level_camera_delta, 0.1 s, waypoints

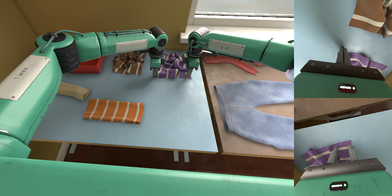R 224 554 568, 0 100 1, -7 1 -100, 34. L 40 549 557, -1 100 0, 7 0 100, 2. Base. Head 4 54. Camera 572, 0 81 58, 100 0 0

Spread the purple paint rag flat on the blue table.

R500507500500500499500 L500500500500500500501 B500500500 E501500
